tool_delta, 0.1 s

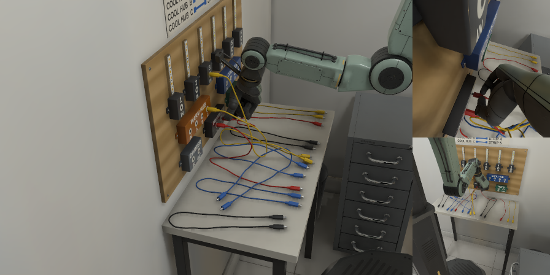R 31 673 1164, -47 85 -22, 39 42 82, 0, tips 21 44 128, 24 68 130, 9 54 75, -14 52 67. Base. Camera 780, -3 53 85, 100 6 0

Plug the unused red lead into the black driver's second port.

R508499503500500500500t505515493i504485490m500500500r500500500 B500500500
